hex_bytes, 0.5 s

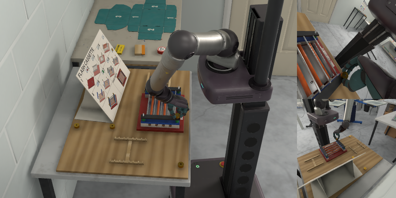R 114 1244 1416, 1 100 1, 94 -1 34, 15, tips 10 30 123, 24 60 125, 6 61 125, -10 43 56, -22 42 51. Base. Camera 1345, -1 63 78, 100 1 0

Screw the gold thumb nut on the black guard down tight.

8017F980080D801C22FF682183A7DA7FD7DD7EC8017EF7F4800800800800800800800800800
